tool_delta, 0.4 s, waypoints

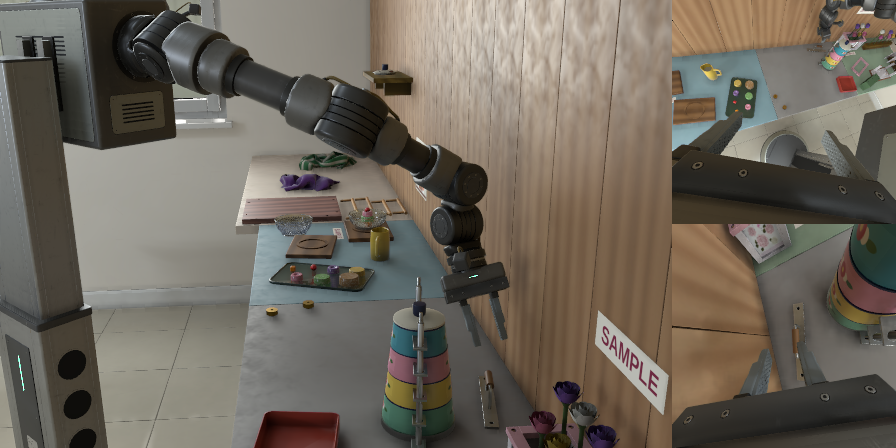R 261 540 1111, 23 86 -45, -97 24 -3, 36. L -325 127 1654, 53 78 -32, -43 -8 -90, 110. Base. Camera 659, 0 28 96, 100 2 0

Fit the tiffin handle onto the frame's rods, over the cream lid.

R481517528495506517500 L500500500 B500500500
